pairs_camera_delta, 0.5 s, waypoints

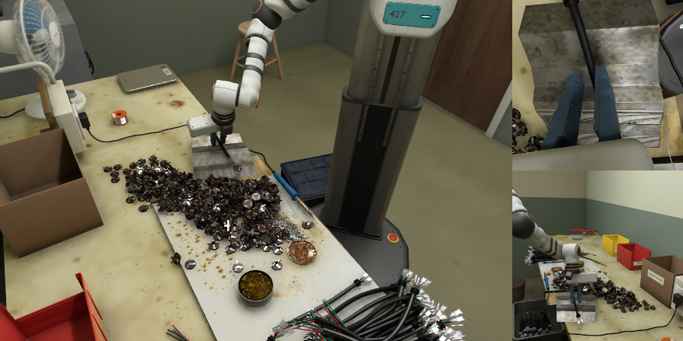R -110 -97 1169, -13 51 85, 92 -26 30, 19. Camera 725, 0 -76 -65

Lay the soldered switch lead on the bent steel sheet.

position x=-1 y=+1 z=-1
